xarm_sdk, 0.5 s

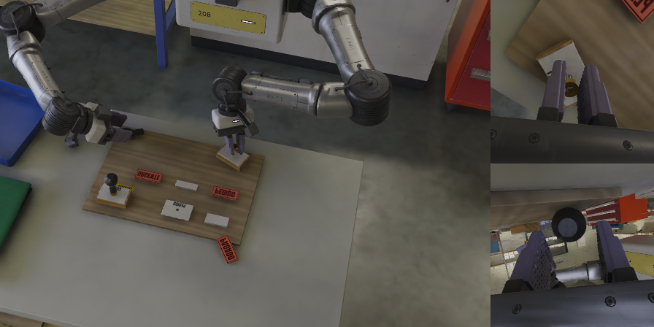R 423 -199 47, -45 70 -56, -84 -54 0, 47. L 427 104 75, 30 17 -94, 50 -87 0, 16. Camera 1462 293 1372, -60 -9 -79, -22 97 5
right.set_servo_cartesian([423.4, -198.9, 46.8, -179.6, 56.2, -57.1])
right.set_gripper_position(422)
left.set_servo_cartesian([427.2, 103.6, 74.5, 179.9, -20.5, 30.0])
left.set_gripper_position(142)

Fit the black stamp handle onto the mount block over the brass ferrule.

right.set_servo_cartesian([420.5, -193.6, 32.6, -179.6, 56.2, -57.2])
left.set_servo_cartesian([427.2, 103.2, 69.6, 179.8, -20.5, 30.0])
left.set_gripper_position(1)
